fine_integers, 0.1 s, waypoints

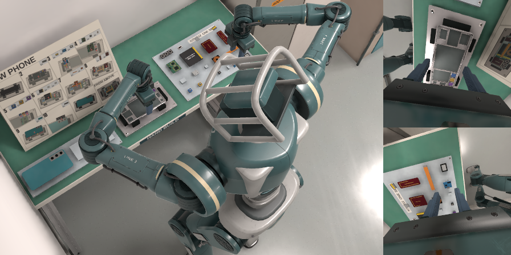R 360 -339 77, -1 0 -100, -99 15 1, 36. L 461 41 47, 0 0 -100, 99 -16 0, 81. Base. Camera -268 618 1725, 29 -34 -90, -71 -70 4
35962,-33913,7703,20345,-23775,-71,3622,46133,4105,4727,23923,20282,4,8052,0,0,0

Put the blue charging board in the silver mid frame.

35961,-33705,7301,20083,-23477,545,3622,46262,4392,6027,23971,20304,-4,8052,-19,6,-1
